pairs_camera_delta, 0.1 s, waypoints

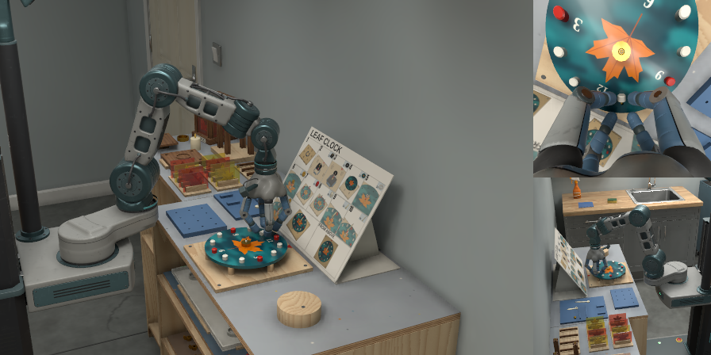R -2 131 1858, 0 93 37, -17 -37 91, 32, tips 0 -26 158, 26 0 158, 0 25 157, -25 0 157. Base. Camera 871, 0 -93 -38

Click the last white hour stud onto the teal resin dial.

position x=-1 y=-6 z=-5 rotation rx=-0.1 ry=+0.2 rz=+0.2 grip=-2 thumb thumb_x=+0 thumb_y=+1 thumb_z=-1 index index_x=-3 index_y=+0 index_z=-1 middle middle_x=+0 middle_y=-3 middle_z=-1 ring ring_x=+3 ring_y=+0 ring_z=-1 | base forward=+0 left=+0 turn_left=+0.0
